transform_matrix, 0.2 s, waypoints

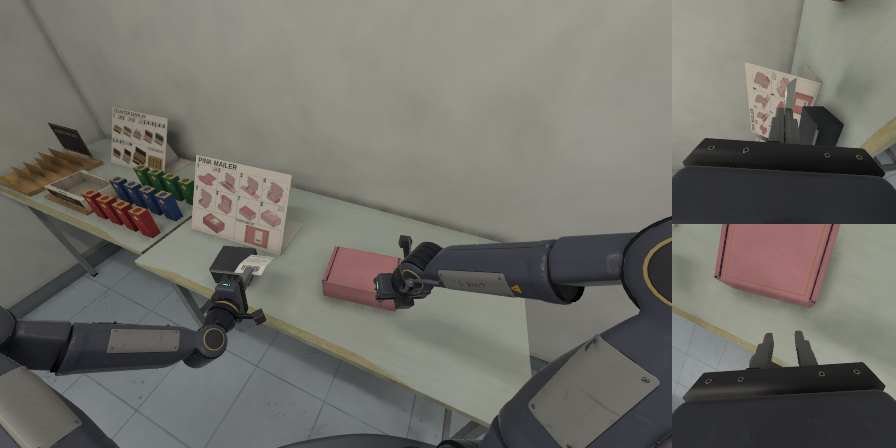R 426 -191 174, 35 8 -93, -3 -99 -10, 30. L 551 166 172, 95 -25 -18, -17 5 -98, 0. Base. Camera 56 -10 757, 75 -10 -66, -13 -99 0
right matrix: 0.938 -0.034 0.346 0.426 -0.066 -0.995 0.081 -0.191 0.341 -0.099 -0.935 0.174; gripper: 0.030
left matrix: -0.252 -0.170 0.953 0.551 -0.968 0.047 -0.248 0.166 -0.002 -0.984 -0.176 0.172; gripper: 0.000
base: 0.000 0.000 0.000

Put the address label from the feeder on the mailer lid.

right matrix: 0.938 -0.034 0.346 0.426 -0.066 -0.994 0.082 -0.190 0.341 -0.100 -0.935 0.173
left matrix: -0.273 -0.174 0.946 0.553 -0.962 0.050 -0.269 0.095 -0.001 -0.983 -0.181 0.172
